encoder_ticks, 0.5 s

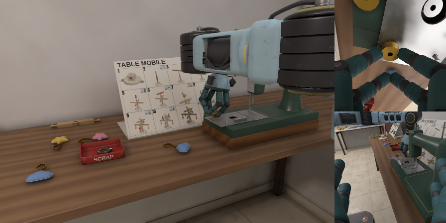R joints -7 45 38 102 -45 99 -147, 368 -337 265, 19 98 -7, 98 -20 -9, 112, tips 19 -66 131, 19 66 131, -19 66 131, -19 -66 131. L joints 86 11 -89 59 81 -102 66, 552 108 97, -8 24 -97, -95 -32 0, 17, tips 18 16 130, 19 -17 130, -19 -6 127, -19 6 127. Torso joints 613. Camera -162 516 370, 90 -31 -31, -33 -94 -2
1965,2555,2485,3205,1540,3176,371,112,19,-66,131,19,66,131,-19,66,131,-19,-66,131,3028,2177,1033,2721,2967,893,2796,17,18,16,130,19,-17,130,-19,-6,127,-19,6,127,613

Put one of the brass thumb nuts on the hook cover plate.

1966,2556,2486,3204,1540,3176,372,112,19,-66,131,19,66,131,-19,66,131,-19,-66,131,3059,2293,983,2945,2900,1066,2078,2,18,5,126,19,1,123,-19,1,124,-19,-1,123,612
